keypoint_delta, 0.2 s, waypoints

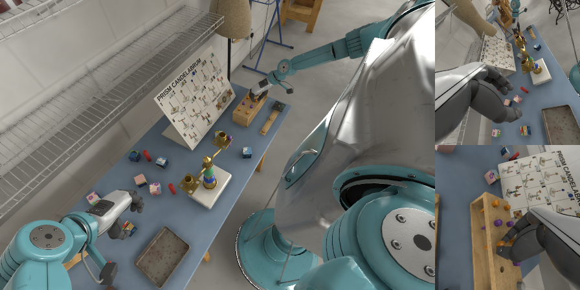R 170 788 803, -5 97 25, -98 0 -21, 3, tips 15 33 124, 16 58 126, 7 44 71. L -214 512 140, 0 100 0, -21 0 -98, 40, tips 15 -19 124, 24 -74 126, 6 -74 125. Base. Camera 875, -2 83 56, 100 3 0

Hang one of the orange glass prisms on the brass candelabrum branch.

R500474500496500500504500501t501509498i502490496m500500498 L500500500499500495501500504t500500500i500500500m499501500 B500500500
